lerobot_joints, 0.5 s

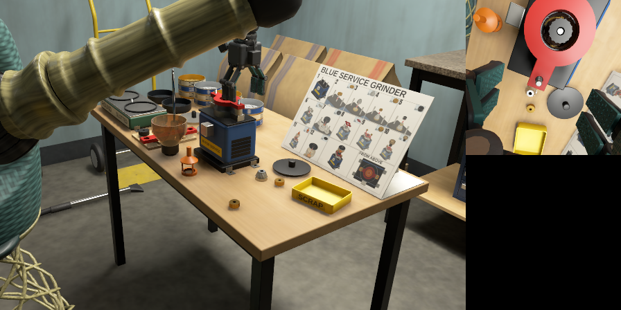R joints 124 39 59 102 -66 -78 -33, 739 -165 229, 0 -1 -100, 100 -6 0, 95. Torso joints 556. Base. Camera -152 -1059 611, 63 66 -41, 73 -68 2
{"j1.pos": 124.4, "j2.pos": 38.8, "j3.pos": 58.8, "j4.pos": 102.2, "j5.pos": -65.8, "j6.pos": -77.9, "j7.pos": -33.3, "grip.pos": 85, "t1.pos": 555.9, "forward.pos": 0.0, "left.pos": 0.0, "turn_left.pos": 0.0}

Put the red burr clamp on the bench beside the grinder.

{"j1.pos": 123.8, "j2.pos": 32.0, "j3.pos": 59.9, "j4.pos": 100.2, "j5.pos": -63.3, "j6.pos": -76.3, "j7.pos": -24.3, "grip.pos": 85, "t1.pos": 555.9, "forward.pos": 0.0, "left.pos": 0.0, "turn_left.pos": 0.0}
